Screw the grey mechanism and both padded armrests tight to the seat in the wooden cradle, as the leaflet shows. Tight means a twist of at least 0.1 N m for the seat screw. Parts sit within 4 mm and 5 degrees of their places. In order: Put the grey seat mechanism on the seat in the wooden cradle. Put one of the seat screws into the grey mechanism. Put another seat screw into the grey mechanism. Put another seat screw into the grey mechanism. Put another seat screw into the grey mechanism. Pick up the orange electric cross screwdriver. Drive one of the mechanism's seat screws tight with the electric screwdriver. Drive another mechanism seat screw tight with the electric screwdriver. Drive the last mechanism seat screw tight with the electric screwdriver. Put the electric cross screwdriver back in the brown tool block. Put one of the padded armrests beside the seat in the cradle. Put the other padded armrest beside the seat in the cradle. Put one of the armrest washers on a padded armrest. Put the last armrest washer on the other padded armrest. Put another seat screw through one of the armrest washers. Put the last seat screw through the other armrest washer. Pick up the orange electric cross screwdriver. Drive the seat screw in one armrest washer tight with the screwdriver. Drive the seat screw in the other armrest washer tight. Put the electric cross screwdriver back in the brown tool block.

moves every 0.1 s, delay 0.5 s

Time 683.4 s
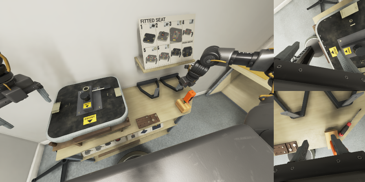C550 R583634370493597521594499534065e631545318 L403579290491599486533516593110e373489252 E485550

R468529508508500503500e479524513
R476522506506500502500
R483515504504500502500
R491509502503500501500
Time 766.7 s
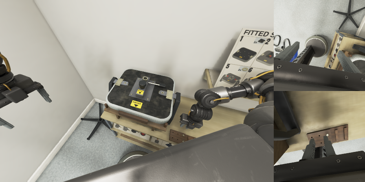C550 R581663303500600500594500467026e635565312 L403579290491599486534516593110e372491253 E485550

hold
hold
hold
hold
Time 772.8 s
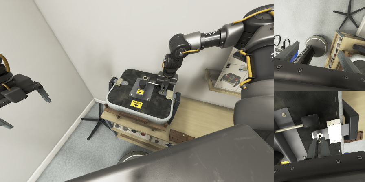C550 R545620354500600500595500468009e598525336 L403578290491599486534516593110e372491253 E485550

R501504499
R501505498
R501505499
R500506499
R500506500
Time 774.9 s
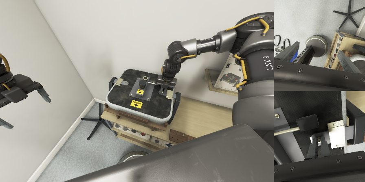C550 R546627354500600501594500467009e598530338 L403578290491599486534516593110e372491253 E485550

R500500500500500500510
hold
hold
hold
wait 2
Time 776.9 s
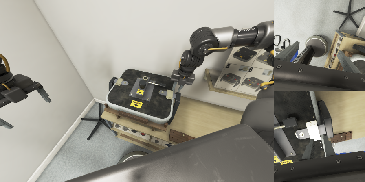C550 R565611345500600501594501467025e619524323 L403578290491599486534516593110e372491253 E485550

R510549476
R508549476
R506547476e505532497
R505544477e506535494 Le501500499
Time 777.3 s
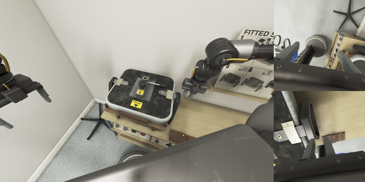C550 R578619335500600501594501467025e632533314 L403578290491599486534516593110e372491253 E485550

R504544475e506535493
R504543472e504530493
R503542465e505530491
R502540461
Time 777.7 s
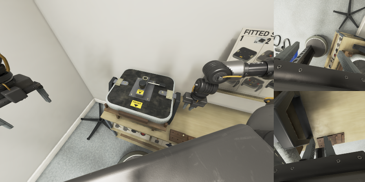C550 R583639325500600500594500467025e636544312 L403578290491599486534516593110e371491253 E485550

R501533461
R501526465
R500519473
R500514481
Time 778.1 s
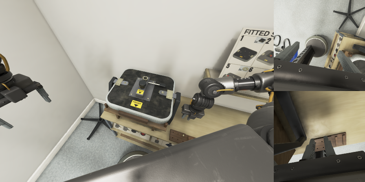C550 R585656316500600500594500467025e638557310 L403578290491599486534516593110e372491253 E485550

R500507490
hold
hold
R500500500499500500500
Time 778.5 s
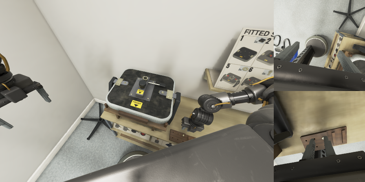C550 R586670301500600501594500467025e639567307 L403578290491599486534516593110e372491253 E485550

hold
hold
hold
R500508501
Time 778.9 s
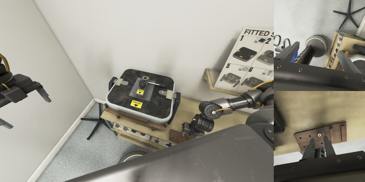C550 R586673296500600501594500467025e639570305 L403578290491599486534516593110e372491253 E485550

R501517501
R501520501
R501517501
R500513500
R500510500
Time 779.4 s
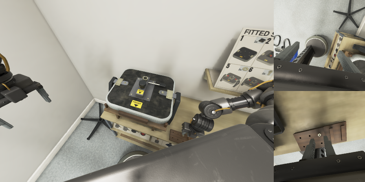C550 R586673296500600500594500467025e639570306 L403578290491599486534516593110e372491253 E485550

R499506500
hold
hold
R500500499501500500474
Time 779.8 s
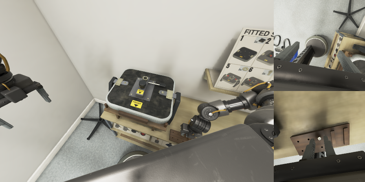C550 R586680296500600500594500467025e637573306 L403578290491599486534516593110e372491253 E485550

hold
hold
hold
hold
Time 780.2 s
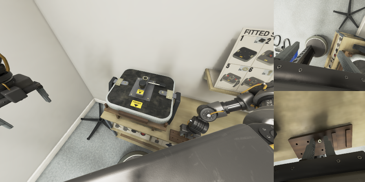C550 R586683297500600500594500467025e637575307 L403578290491599486534516593110e372491253 E485550

hold
R500492500
R500484501
R500481504
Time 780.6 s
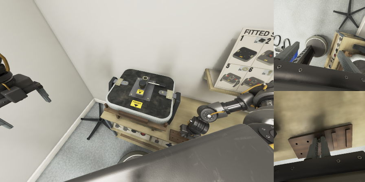C550 R586683296500600501594500467009e637575306 L403578290491599486534516593110e372491253 E485550

R500483507
R500483510
R500481514
R500476520
R500470526
R499462533
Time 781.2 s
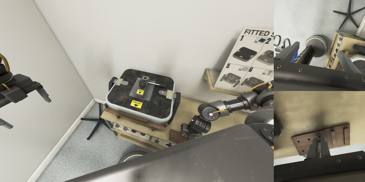C550 R586679297500600501594500467009e638572306 L403578290491599486534516593110e372491253 E485550

R498458536499500500500
R497457536
R497458534
R496460531
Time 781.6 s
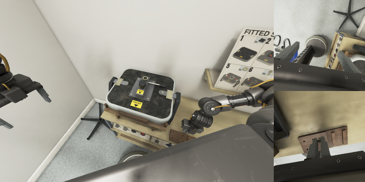C550 R586671302500600501594500467009e639567306 L403578290491599486534516593110e372491253 E485550

R495459530e494478510 Le499500500
R493457528e491471512 Le499500500
R492453528e489464512
R490451525e488460511
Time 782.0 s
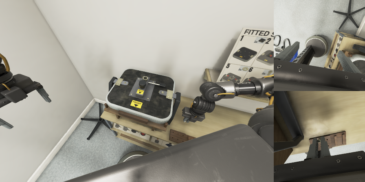C550 R585655315499600500594501467009e640559307 L403578290491599486534516593110e372491253 E485550

R488450521e487458509
R486450515e486457507
R484449512e484455505
R480447507e481455504
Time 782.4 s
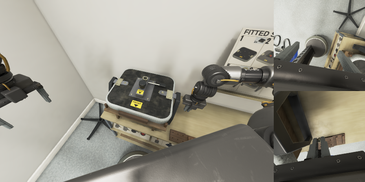C550 R583639327499600500594501467009e638551310 L403578290491599486534516593110e372491253 E485550

R475446503e478451502
R470447499e475453501
R466449498e472456502
R460455498e467457503
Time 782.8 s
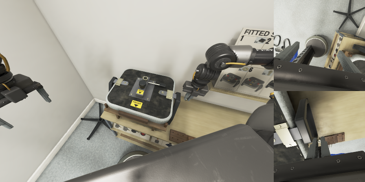C550 R579619335499600500594501467009e633535313 L403578290491599486534516593110e372491253 E485550

R455461500e460456503
R451472505e455463508
R448482510
R445492517
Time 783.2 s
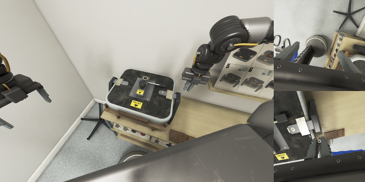C550 R572601337500600500594500467009e625516314 L403579290491599486534516593110e372491253 E485550

R445501522
R446508527
R448513529
R449516529
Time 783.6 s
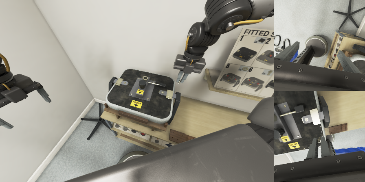C550 R553583337500600500594500467009e610500316 L403578290491599486534516593110e372491253 E485550

R450518529
R451520530
R452522531
R453523531
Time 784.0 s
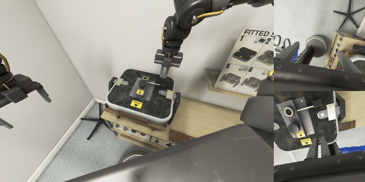C550 R532582345500600499594500467009e589496325 L403578290491599486534516593110e372491253 E485550

R453524530
R455526529
R455529528
R459533526
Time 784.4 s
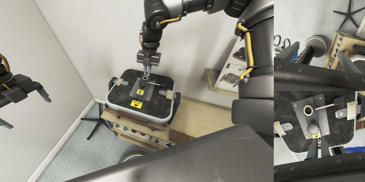C550 R512589356500600499594500467009e568501333 L403578290491599486534516593110e372491253 E485550

R466536522
R476537517
R486533511
R494526506
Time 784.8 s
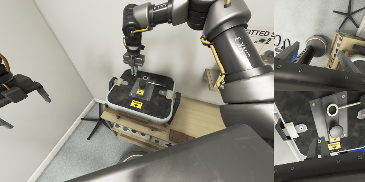C550 R496597366500600499594500467009e546511337 L403578290491599486534516593110e372491253 E485550

R499519503
R500510501
hold
hold
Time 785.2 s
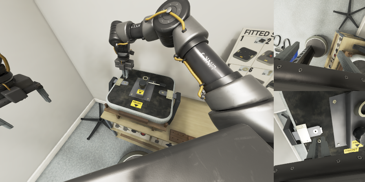C550 R480611376500600499594500467009e527524337 L403578290491599486534516593110e372491253 E485550

hold
hold
hold
hold
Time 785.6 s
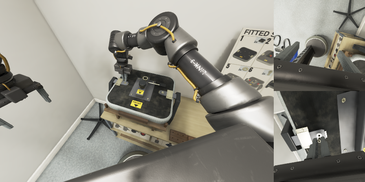C550 R477620378500600500594500467009e524531337 L403578290491599486534516593110e372491253 E485550

R501500500
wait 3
R501501500
R501503500501500500500
R500505500
R499506500
R499505500
R500505500
